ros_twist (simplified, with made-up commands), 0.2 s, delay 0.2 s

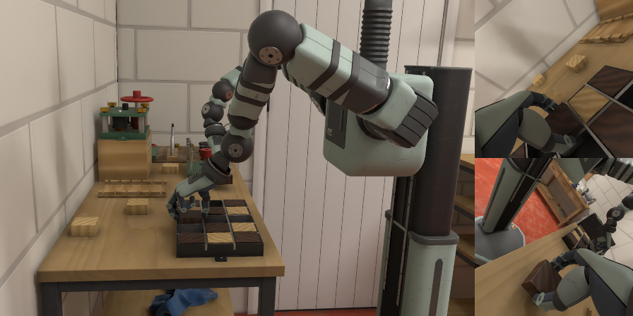R 367 -315 46, 0 -1 -100, -16 99 -1, 47, tips 13 8 105, 20 68 105, 5 68 105, -9 35 48. L 471 34 41, 1 -19 -98, -100 2 -1, 50, tips 14 -7 105, 20 -70 106, 5 -69 105, -9 -36 47. Base. Camera 489 1058 404, -12 -97 -22, -99 11 3

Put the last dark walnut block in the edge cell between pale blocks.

right_twist: {linear: {x: -0.009, y: 0.227, z: 0.026}, angular: {x: 0.01, y: 0.06, z: -0.07}}
right_gripper: {position: 0.032}
right_thumb: {thumb_x: 0.000, thumb_y: 0.000, thumb_z: 0.000}
right_index: {index_x: 0.000, index_y: 0.000, index_z: 0.000}
right_middle: {middle_x: 0.000, middle_y: 0.000, middle_z: 0.000}
right_ring: {ring_x: 0.000, ring_y: 0.000, ring_z: 0.000}
left_twist: {linear: {x: 0.047, y: -0.001, z: 0.077}, angular: {x: 0.00, y: 0.00, z: 0.00}}
left_gripper: {position: 0.058}
left_thumb: {thumb_x: 0.000, thumb_y: 0.027, thumb_z: 0.000}
left_index: {index_x: 0.000, index_y: -0.024, index_z: 0.000}
left_middle: {middle_x: 0.000, middle_y: -0.027, middle_z: -0.001}
left_ring: {ring_x: 0.000, ring_y: 0.003, ring_z: 0.005}
cmd_vel: {linear: {x: 0.000, y: 0.000}, angular: {z: 0.00}}
